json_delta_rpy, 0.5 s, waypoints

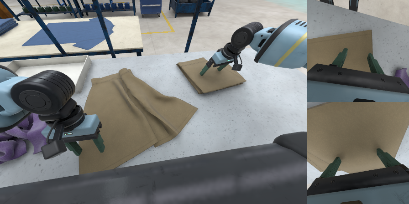R 627 -396 44, 27 5 -96, -20 98 0, 109. L 297 180 61, -35 1 -94, 1 100 0, 61. Base. Head -8 55. Camera 206 -9 412, 57 -8 -82, -14 -99 0

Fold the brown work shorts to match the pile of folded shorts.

{"right": {"position": {"x": -22.5, "y": -57.2, "z": -9.0}, "rotation": {"roll": 0.0, "pitch": 0.6, "yaw": -3.1}, "grip": 1.00}, "left": {"position": {"x": 0.6, "y": -1.1, "z": -0.4}, "rotation": {"roll": 0.1, "pitch": 0.0, "yaw": 0.0}}}
